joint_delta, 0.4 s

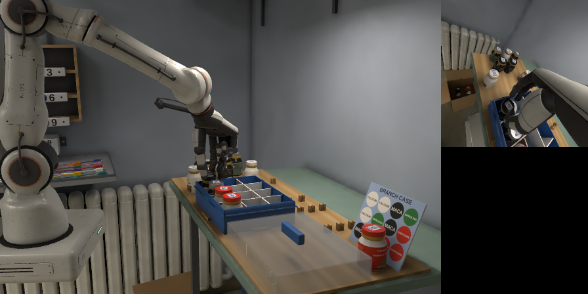R joints -12 -2 122 29 50 -90, 500 208 121, -1 0 -100, 49 87 -1, 52, tips 21 30 176, 34 103 178, 9 103 178, -14 57 93, -30 56 85. Torso joints 468. Base. Camera 492 -1003 446, 3 98 -21, 100 -3 -1

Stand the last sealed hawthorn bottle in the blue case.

R576523446466508563502t500499500i500501500m500501500r501500499l500500500 B500500500
